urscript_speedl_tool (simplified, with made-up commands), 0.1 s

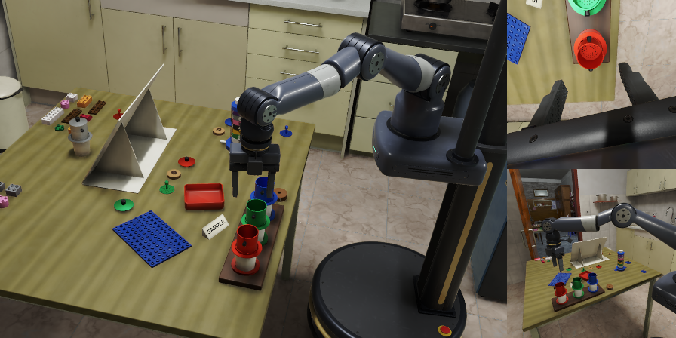R 39 782 1045, 0 100 0, 100 0 3, 68. Base. Camera 1813, 3 57 82, 100 -5 0

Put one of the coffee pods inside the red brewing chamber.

speedl(in_tool([0.095, 0.056, -0.019, 0.00, 0.00, 0.53]), a=5)
rq_move(97)
set_base([0.000, 0.000, 0.00])
